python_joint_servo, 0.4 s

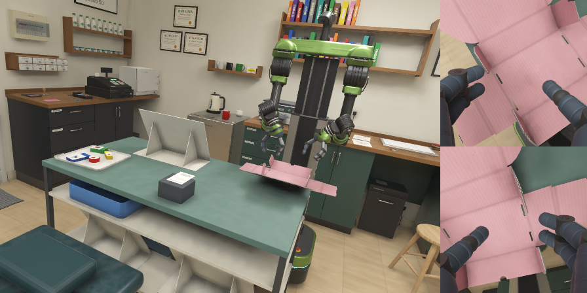R joints -7 7 115 38 -101 124, 491 -99 1013, 3 1 -100, -23 -97 -2, 59, tips 0 -39 146, 12 38 146, -12 38 146. L joints 1 -11 130 54 -111 65, 425 97 1028, 46 -31 -83, -59 -81 -2, 69, tips 0 44 145, 12 -42 147, -12 -42 147. Torso joints 714. Base. Camera 1919 191 1439, -88 -37 -29, -41 90 12
right.servo_j([-0.128, 0.115, 2.006, 0.668, -1.756, 2.170])
right.gripper.move(0.059)
right.move_thumb(0.000, -0.039, 0.146)
right.move_index(0.012, 0.038, 0.146)
right.move_middle(-0.012, 0.038, 0.146)
left.servo_j([0.010, -0.184, 2.267, 0.945, -1.930, 1.134])
left.gripper.move(0.069)
left.move_thumb(0.000, 0.044, 0.145)
left.move_index(0.012, -0.042, 0.147)
left.move_middle(-0.012, -0.042, 0.147)
torso.move(0.714)
base.move(0.000, 0.000, 0.000)

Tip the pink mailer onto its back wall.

right.servo_j([-0.126, 0.116, 2.001, 0.671, -1.751, 2.166])
right.move_middle(-0.012, 0.037, 0.147)
left.servo_j([0.010, -0.180, 2.263, 0.944, -1.929, 1.134])
left.move_index(0.012, -0.043, 0.146)
left.move_middle(-0.012, -0.042, 0.146)
